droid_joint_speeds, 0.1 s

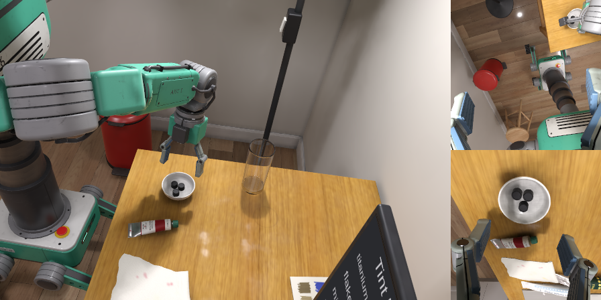R joints 111 6 58 86 -67 -78 -6, 500 -77 106, -6 -23 -97, 97 -26 0, 79. L joints 154 12 45 69 -27 -98 35, 480 162 510, 0 0 -100, 0 -100 0, 116. Torso joints 237. Base. Camera 609 -657 769, -1 70 -71, 99 13 11

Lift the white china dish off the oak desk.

[-0.15, -0.05, -0.06, 0.01, -0.15, 0.08, 0.11, 0.00, 0.01, 0.01, 0.00, 0.03, 0.00, 0.02, 0.01, 0.00, 0.005, 0.000, 0.000, 0.00]
